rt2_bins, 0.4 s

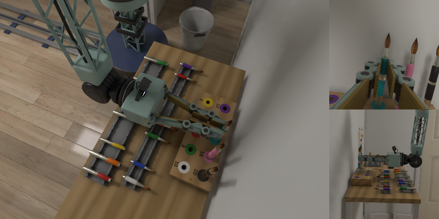R 688 658 943, 2 100 0, 100 -2 0, 13. Camera 882 596 1427, -36 -15 -92, -37 93 -1

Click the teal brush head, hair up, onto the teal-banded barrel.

0 128 128 121 128 128 128 245
